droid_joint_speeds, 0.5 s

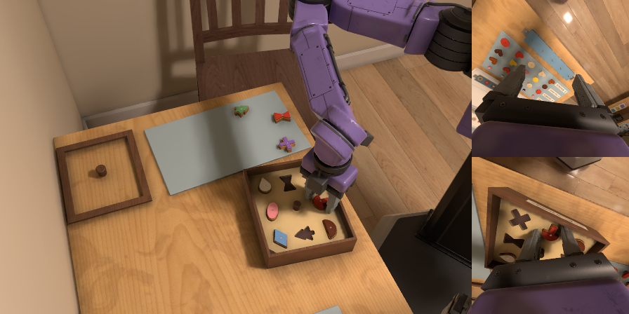R joints 102 84 73 129 -60 -103 82, 385 -319 848, 0 0 -100, 9 100 0, 41. L joints 132 -9 36 53 9 -99 64, 581 5 1028, 0 0 -100, 0 100 0, 94. Torso joints 669. Base. Camera 921 -141 1694, -49 -36 -80, -59 80 0

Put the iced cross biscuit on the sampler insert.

[0.00, 0.00, 0.00, 0.00, 0.00, 0.01, 0.00, 0.65, 0.00, 0.00, 0.00, 0.00, 0.00, 0.00, 0.00, 0.00, 0.000, 0.000, 0.000, 0.000]
